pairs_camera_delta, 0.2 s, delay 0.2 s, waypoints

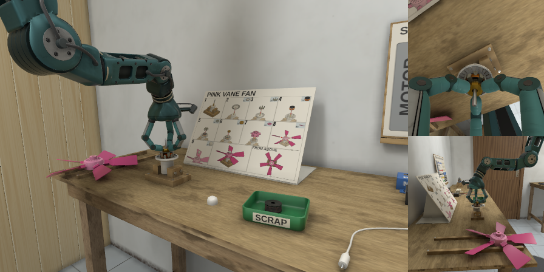R -111 44 769, 3 99 16, -9 16 -98, 22, tips 0 -19 134, 16 9 136, -17 10 136. Base. Camera 1035, -3 -99 -16

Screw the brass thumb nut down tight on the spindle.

position x=+1 y=+0 z=+1 rotation rx=-1.7 ry=-50.7 rz=-8.5 grip=+14 thumb thumb_x=+0 thumb_y=-7 thumb_z=+2 index index_x=+6 index_y=+4 index_z=+1 middle middle_x=-5 middle_y=+3 middle_z=+0 | base forward=+0 left=+0 turn_left=+0.0
